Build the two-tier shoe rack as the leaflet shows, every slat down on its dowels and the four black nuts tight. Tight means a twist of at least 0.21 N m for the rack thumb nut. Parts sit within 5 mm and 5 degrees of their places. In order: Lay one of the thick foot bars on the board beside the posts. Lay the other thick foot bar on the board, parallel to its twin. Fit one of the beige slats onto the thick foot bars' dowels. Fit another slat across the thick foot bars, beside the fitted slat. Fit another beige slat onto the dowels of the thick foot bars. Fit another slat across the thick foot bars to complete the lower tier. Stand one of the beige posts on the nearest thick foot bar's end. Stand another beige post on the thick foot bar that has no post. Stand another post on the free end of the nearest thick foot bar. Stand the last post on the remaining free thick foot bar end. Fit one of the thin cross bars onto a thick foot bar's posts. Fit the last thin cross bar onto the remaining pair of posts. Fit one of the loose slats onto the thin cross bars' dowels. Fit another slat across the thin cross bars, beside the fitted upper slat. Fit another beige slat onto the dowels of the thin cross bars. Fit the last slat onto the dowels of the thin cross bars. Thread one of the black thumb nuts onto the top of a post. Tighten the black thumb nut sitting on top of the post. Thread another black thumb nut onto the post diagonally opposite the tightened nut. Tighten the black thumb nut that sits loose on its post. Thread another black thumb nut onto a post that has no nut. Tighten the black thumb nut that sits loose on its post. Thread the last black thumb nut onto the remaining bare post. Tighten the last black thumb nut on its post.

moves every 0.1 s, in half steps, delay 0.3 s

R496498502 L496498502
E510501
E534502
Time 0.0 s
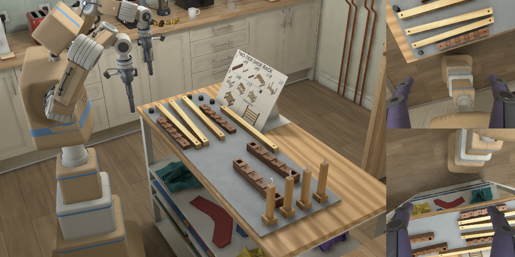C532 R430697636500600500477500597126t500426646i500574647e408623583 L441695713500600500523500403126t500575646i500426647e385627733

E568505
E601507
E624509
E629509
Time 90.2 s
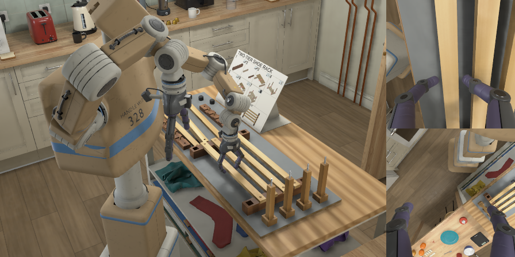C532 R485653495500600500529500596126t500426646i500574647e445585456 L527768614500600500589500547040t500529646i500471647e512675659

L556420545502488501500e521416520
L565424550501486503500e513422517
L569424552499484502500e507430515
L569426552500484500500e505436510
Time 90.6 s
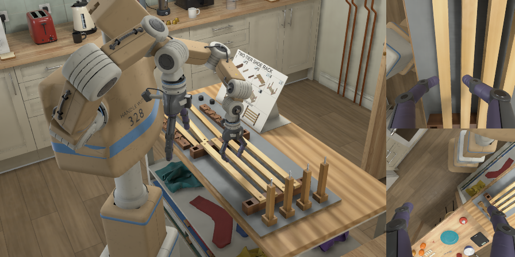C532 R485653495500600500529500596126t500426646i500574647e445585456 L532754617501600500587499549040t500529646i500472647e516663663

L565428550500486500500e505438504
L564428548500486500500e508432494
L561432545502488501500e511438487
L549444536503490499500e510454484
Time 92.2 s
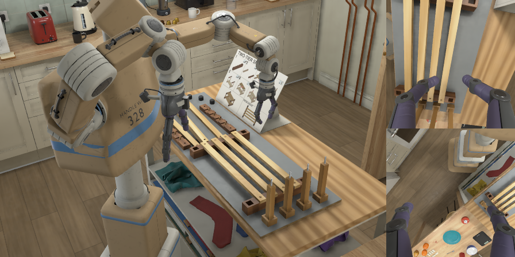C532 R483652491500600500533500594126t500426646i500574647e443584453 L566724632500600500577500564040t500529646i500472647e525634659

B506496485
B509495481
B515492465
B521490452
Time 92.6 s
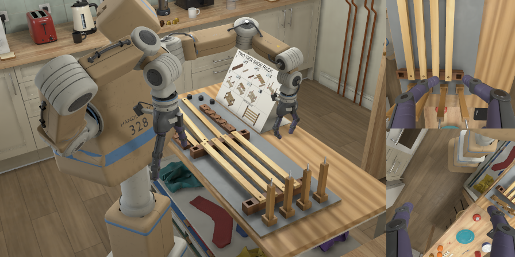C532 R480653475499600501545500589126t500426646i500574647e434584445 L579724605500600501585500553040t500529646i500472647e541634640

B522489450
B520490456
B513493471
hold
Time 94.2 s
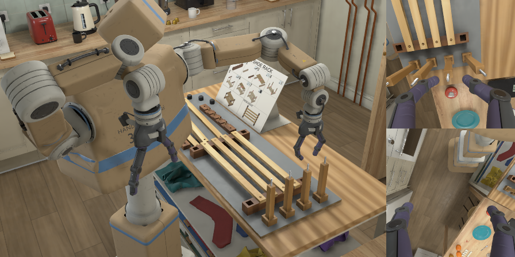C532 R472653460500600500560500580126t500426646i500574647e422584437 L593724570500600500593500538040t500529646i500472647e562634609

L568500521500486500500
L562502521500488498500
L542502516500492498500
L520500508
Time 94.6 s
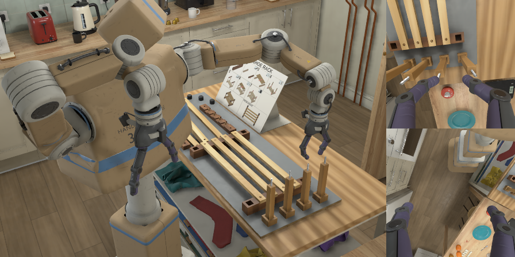C532 R472653460500600500560500580126t500426646i500574647e422584437 L600724572499600500591500541040t500529646i500472647e563635605

hold
hold
hold
hold
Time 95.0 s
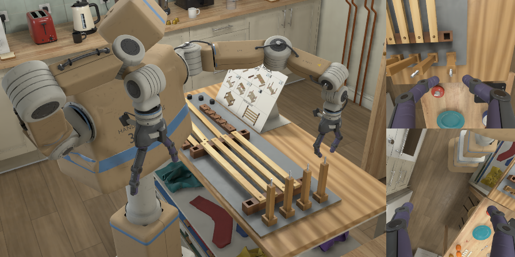C532 R472653460500600500560500580126t500426646i500574647e422584437 L611725575499600500588501547040t500529646i500472647e564637596

L496496500
L496504500t500497500i500505499
L494518500t500487497i500520494
L492538500t500495499i500507498
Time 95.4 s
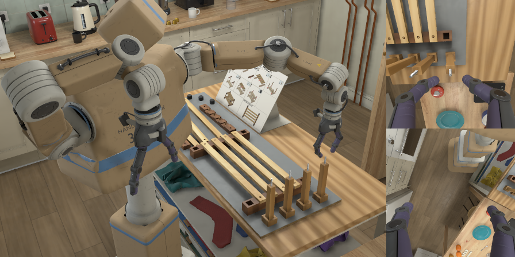C532 R472653460500600500560500580126t500426646i500574647e422584437 L611725575500600500588500547040t500529646i500472647e564637596

L492562500t500485495i500521492
L494574500t500505502i500490503
L496574500
L494568502t500510504i500481509
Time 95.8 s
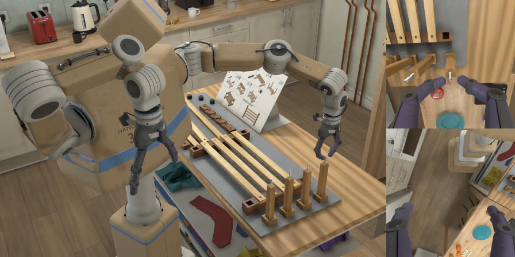C532 R472653460500600500560500580126t500426646i500574647e422584437 L611732575500600500588500547019t500520644i500484643e564640595

L494570506t500504501i500474515
L506502504500500502500i500466521
Lt500496499i500458525
Lt500496499i500457518
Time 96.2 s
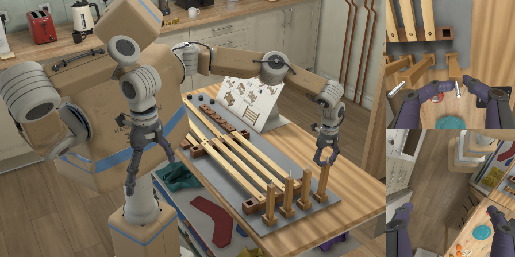C532 R470653459500600500560500580126t500426646i500574647e422584437 L610740574500600499588500547012t500529647i500500626e563648589

Li500462513
Li500463512
L492522502i500463511
L496522504
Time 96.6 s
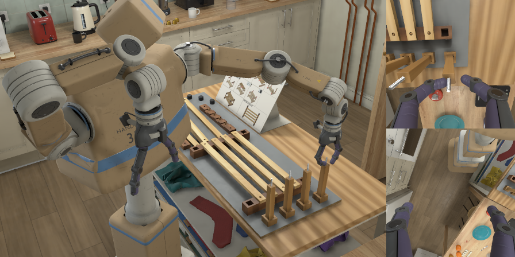C532 R472653460500600500560500580126t500426646i500574647e423584437 L612737574499600499588501548021t500526646i500487639e563647589

Li500468508
L500524508
L500522506i500482505
L498520504i500484506
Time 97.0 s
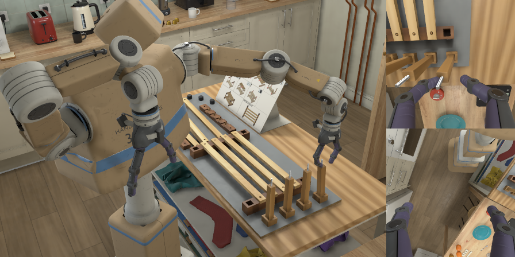C532 R471653459500600500560500580126t500426646i500574647e422584437 L611736574499600498588502547037t500525646i500471645e563647588

Li500500502
Li500518498
L494490502500500496500i500521496
hold
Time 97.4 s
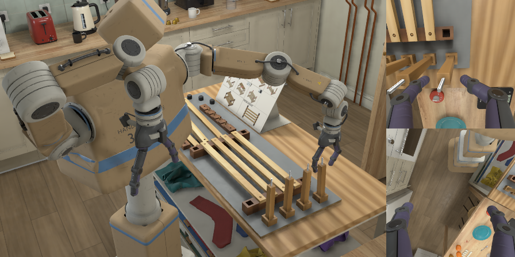C532 R472653460499600500560500580126t500426646i500574647e422584437 L611739574498600499588502547055t500525646i500453650e563648589

Li500507498
hold
hold
Li500501500
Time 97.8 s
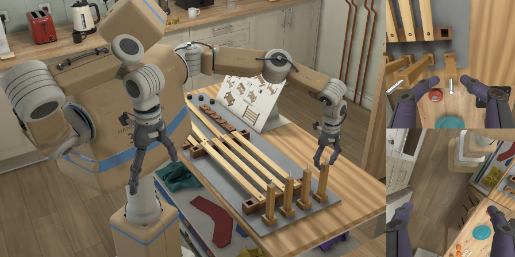C532 R472653460500600500560500580126t500426646i500574647e422584437 L611739575500600499588501547034t500525646i500474647e563647591

hold
hold
L492508500
L492522502502500500500
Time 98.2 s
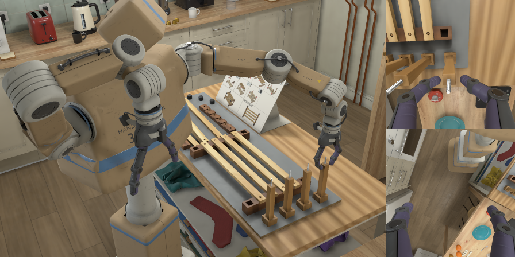C532 R472653460500600500560500580126t500426646i500574647e422584437 L612739575500600499588501547033t500525646i500475647e563647591

L492530502
L492528502
L492528500
L494524502
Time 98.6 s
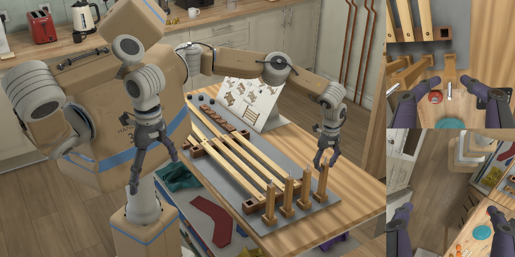C532 R472653460500600500560500580126t500426646i500574647e422584437 L611742575499600500588501547033t500525646i500475647e563649590

L494512500
L494502500
hold
L492496500
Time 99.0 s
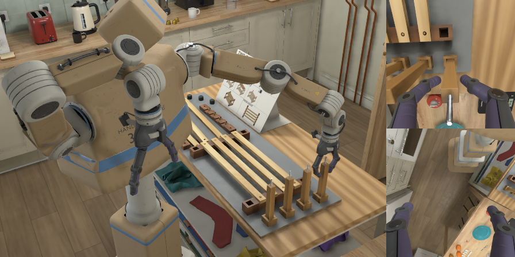C532 R472653460500600500560500580126t500426646i500574647e422584437 L611748575499600500588501547032t500525646i500475647e561654586

hold
hold
hold
hold
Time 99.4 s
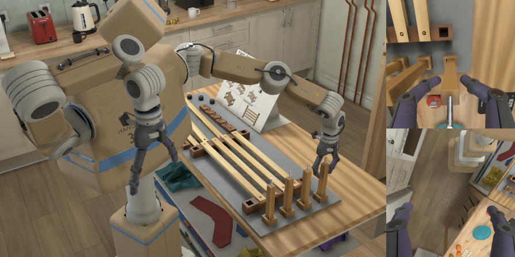C532 R472653460500600500560500580126t500426646i500574647e422584437 L611749575500600500588500547032t500525646i500475647e561655586

L492494502
L490494502
hold
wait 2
Lt500496500i500505500
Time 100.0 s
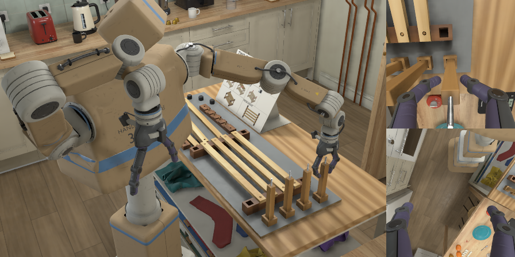C532 R472653460500600500560500580126t500426646i500574647e422584437 L611749575500600500588500547032t500525646i500475647e561654587

hold
Lt500496500i500505500
Lt500496500i500505500
Lt500496500i500505500
Lt500496500i500505500
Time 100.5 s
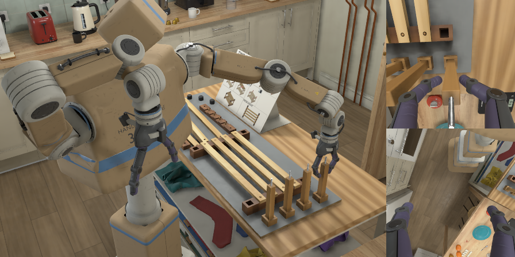C532 R472653460500600500560500580126t500426646i500574647e422584437 L611749575500600500588500547027t500522646i500479647e562654587

Lt500499500i500501500
Lt500489496i500517493
Lt500477489i500534481
Lt500468481i500545469
L494488500t500469482i500543470
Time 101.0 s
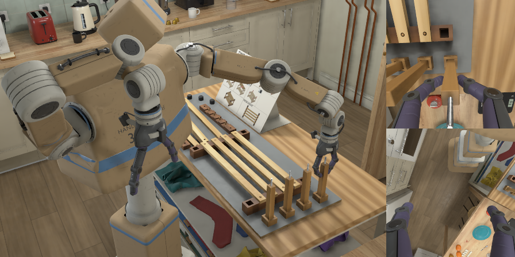C532 R472653460500600500560500580126t500426646i500574647e422584437 L611748575500600500588500547019t500518646i500483647e562654587

L492476502t500469482i500544470
L492456502
L492430502
L482418514
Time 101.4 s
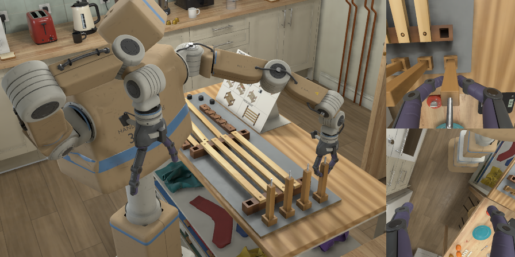C532 R472653460500600500560500580126t500426646i500574647e422584437 L611748575500600500588500547015t500516645i500485646e562654587

L464424538
L448446558
L441484570
L445512564
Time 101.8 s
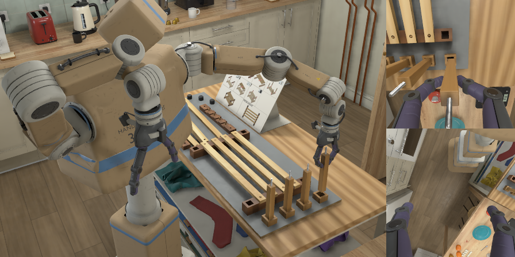C532 R472653460500600500560500580126t500426646i500574647e422584437 L610736576500600500588500547015t500516645i500485646e563644597

L458524546
L476520522
hold
L494500500
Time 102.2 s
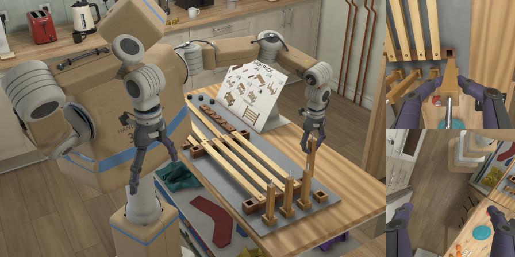C532 R472653460500600500560500580126t500426646i500574647e422584437 L600732589501600500588500547014t500516645i500485646e560640619

hold
hold
hold
hold
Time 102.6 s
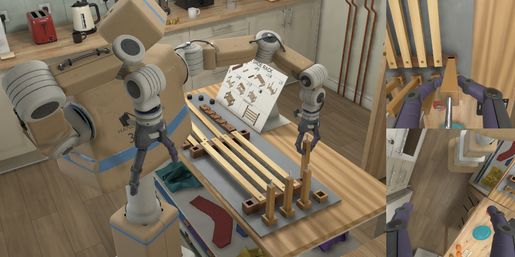C532 R472653460500600500560500580126t500426646i500574647e422584437 L597735592500600500588500547014t500516645i500485646e559641622

L500496498
hold
hold
hold
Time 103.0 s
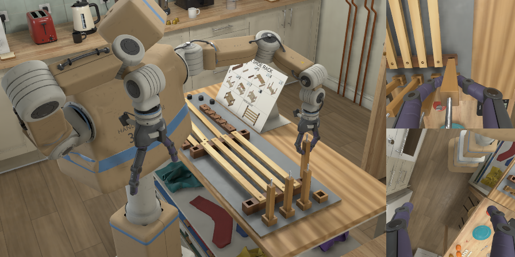C532 R472653460500600500560500580126t500426646i500574647e422584437 L597735592500600500588500547014t500516645i500485646e559641622

hold
L496498502
L498502502500500502500
L500506502500500504500
L498508500
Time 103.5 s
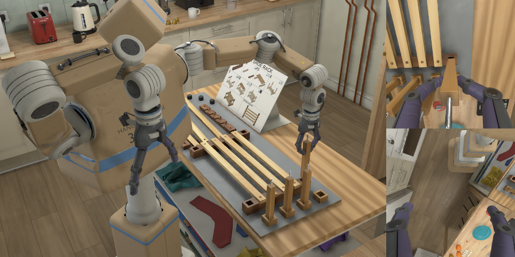C532 R472653460500600500560500580126t500426646i500574647e422584437 L597735592500600500588500547014t500516645i500485646e559641621

L496508500
L496506500
L496506500
L496506498
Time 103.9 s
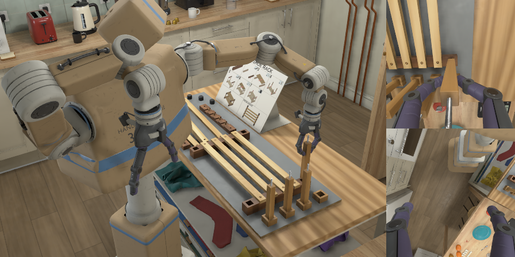C532 R472653460500600500560500580126t500426646i500574647e422584437 L598737592498600500588502547014t500516645i500485646e559642620

L496504500
L496504500
L496508502
L496512502
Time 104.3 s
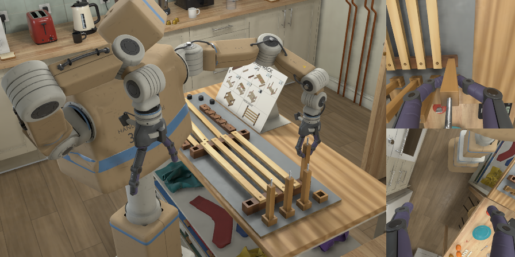C532 R472653460500600500560500580126t500426646i500574647e422584437 L598739592498600500588502547014t500516645i500484646e559643619

L496496502500500500500
hold
hold
hold
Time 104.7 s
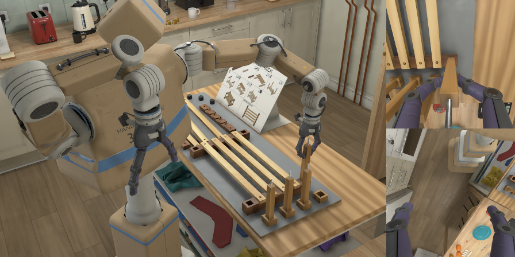C532 R472653460500600500560500580126t500426646i500574647e422584437 L598739592498600499588502547014t500516644i500484646e560644619

hold
hold
L496486500
L496480502
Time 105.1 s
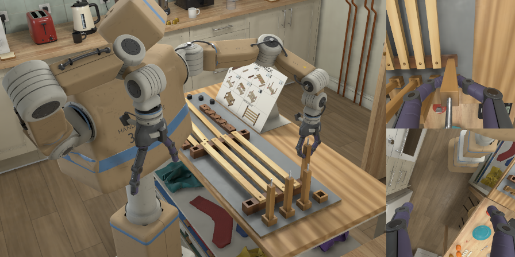C532 R472653460500600500560500580126t500426646i500574647e422584437 L598739592498600499588502547014t500516644i500484646e559644619

L496476500
L496478498
hold
hold
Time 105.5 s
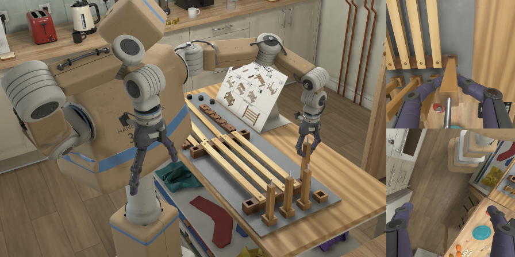C532 R472653460500600500560500580126t500426646i500574647e422584437 L598738593498600499588502547014t500516644i500484646e559643620

hold
hold
L496500500
L496504500498498502500t500471484
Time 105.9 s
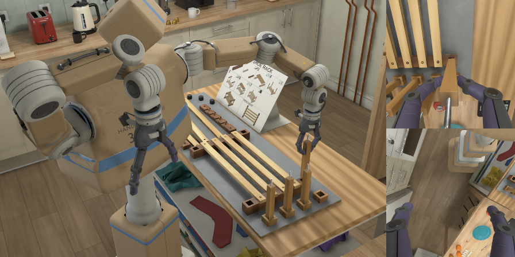C532 R472653460500600500560500580126t500426646i500574647e422584437 L598735592498600499588502547014t500516644i500484646e559642621

L496506498
L496508498
L496508500
L496506500
L496504500
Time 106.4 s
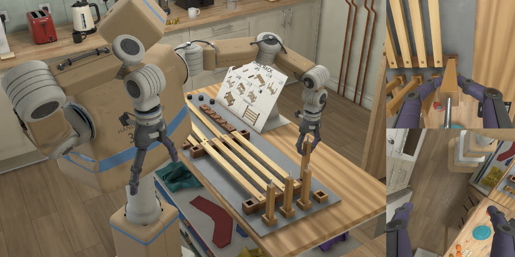C532 R472653460500600500560500580126t500426646i500574647e422584437 L598736592497600499588503548014t500516644i500484646e559643620

L496504500
L496504500
L496504500
L496506500
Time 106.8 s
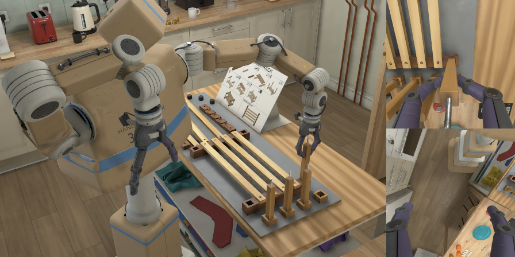C532 R472653460500600500560500580126t500426646i500574647e422584437 L598739592497600499588504548014t500516645i500484646e559644619

L496506500
L496506500
L496506500
L496508500
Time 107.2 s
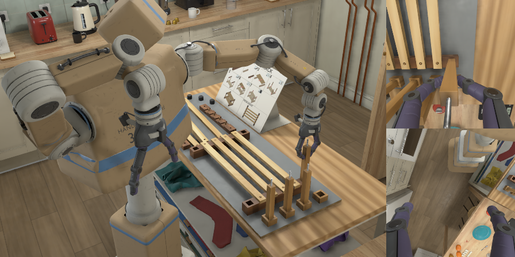C532 R472653460500600500560500580126t500426646i500574647e422584437 L598741592497600499588503548014t500516645i500484646e560645619

L496506498
L496506498
L496506500
hold
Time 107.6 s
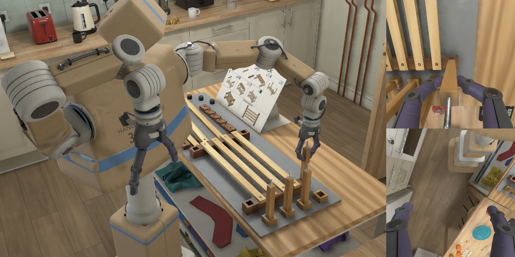C532 R472653460500600500560500580126t500426646i500574647e422584437 L598743592497600499588503548014t500516645i500484646e560646618

L496500500
hold
hold
L498496500
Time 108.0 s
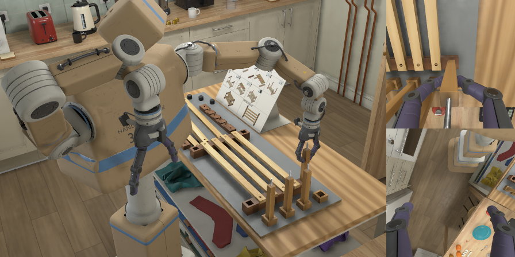C532 R472653460500600500560500580126t500426646i500574647e422584437 L598744592497600499588503548014t500516645i500484646e560647618

hold
hold
hold
L496496500
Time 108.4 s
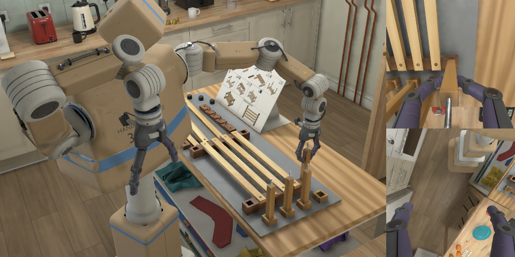C532 R472653460500600500560500580126t500426646i500574647e422584437 L598744592497600499588503548014t500516645i500484646e560647617

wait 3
Lt500472485i500543471
Lt500486494i500523489
Lt500501500i500500501
Lt500502500i500498500
Lt500504500i500496500
Lt500507500i500492499
Lt500508501i500492500
